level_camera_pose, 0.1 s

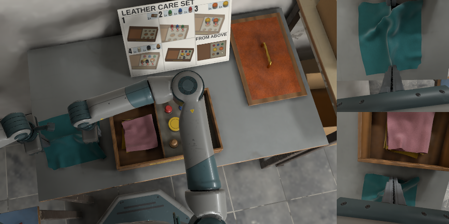R -263 1230 295, 0 100 0, 15 0 -99, 2. L -456 1231 256, 0 100 0, 32 0 -95, 2. Base. Camera 1264, 1 95 30, 100 -1 0
R434808324500600500515500401002 L386808314500600500532500405002 B500500500

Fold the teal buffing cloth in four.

R436799323500600500518500402000 L385799313500600500526500403001
